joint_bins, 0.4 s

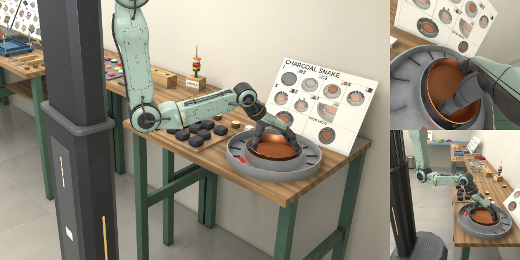R joints 26 -1 106 4 -67 -7, 537 -191 44, 1 -1 -100, 94 -34 2, 115, tips 31 -1 150, 31 147 138, 6 149 146, -17 142 141. Torso joints 765. Base. Camera -647 -1196 836, 57 70 -43, 78 -63 3

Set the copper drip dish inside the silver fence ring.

128 130 119 128 135 128 255 128 128 128 128 128 128 128 128 128 128 128 128 128 128 128 128
